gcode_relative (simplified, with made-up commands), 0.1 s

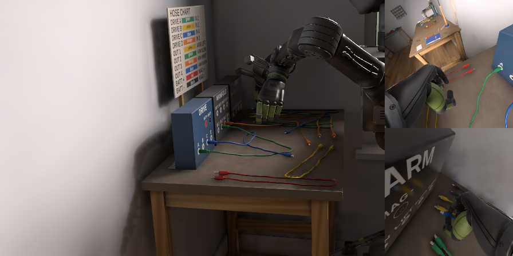R 513 -292 40, 15 5 -99, 1 -100 -5, 1, tips 18 34 106, 19 56 108, 6 45 63, -10 43 56, -22 42 51. L 399 282 137, 24 0 -97, 1 -100 0, 9, tips 18 -30 107, 18 -64 108, 7 -43 74, -10 -40 66, -21 -39 59. Base. Camera 142 1651 504, 32 -91 -26, -95 -31 -7

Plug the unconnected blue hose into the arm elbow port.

T1 G91 G1 X0.0 Y0.0 Z0.0 A0.0 B0.0 C0.0 S0.0
T2 G91 G1 X0.0 Y0.0 Z0.0 A0.0 B0.0 C0.0 S9.0
